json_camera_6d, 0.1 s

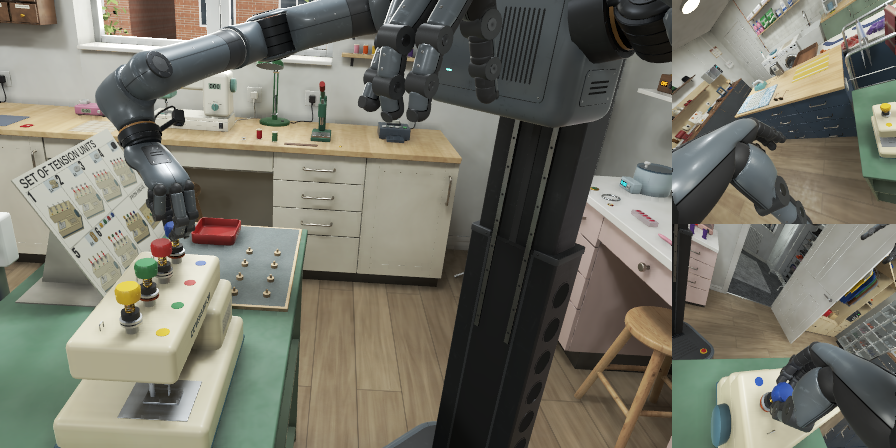R -264 4 828, -8 92 39, 70 32 -64, 21, tips 17 29 123, 25 67 124, 6 66 125, -14 42 56. L 79 -100 385, -6 92 40, 78 -20 59, 96, tips 17 13 122, 29 -106 123, 6 -107 125, -18 -107 121. Camera 597, 6 -92 -40
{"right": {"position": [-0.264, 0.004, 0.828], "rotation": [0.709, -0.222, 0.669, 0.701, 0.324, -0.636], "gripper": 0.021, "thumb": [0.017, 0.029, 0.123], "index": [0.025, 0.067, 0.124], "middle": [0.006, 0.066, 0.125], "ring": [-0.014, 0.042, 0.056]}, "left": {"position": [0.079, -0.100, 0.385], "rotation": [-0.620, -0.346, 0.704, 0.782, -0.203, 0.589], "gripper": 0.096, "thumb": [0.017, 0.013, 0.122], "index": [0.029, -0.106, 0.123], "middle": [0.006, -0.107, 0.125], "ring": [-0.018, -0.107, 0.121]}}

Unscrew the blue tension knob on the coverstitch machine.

{"right": {"position": [-0.264, 0.003, 0.828], "rotation": [0.331, -0.347, 0.878, 0.941, 0.183, -0.283], "gripper": 0.006, "thumb": [0.017, 0.035, 0.121], "index": [0.025, 0.064, 0.123], "middle": [0.006, 0.062, 0.123], "ring": [-0.013, 0.042, 0.056]}, "left": {"position": [0.079, -0.101, 0.385], "rotation": [-0.620, -0.347, 0.704, 0.782, -0.204, 0.589], "gripper": 0.096, "thumb": [0.017, 0.013, 0.122], "index": [0.029, -0.106, 0.123], "middle": [0.006, -0.107, 0.125], "ring": [-0.018, -0.107, 0.121]}}
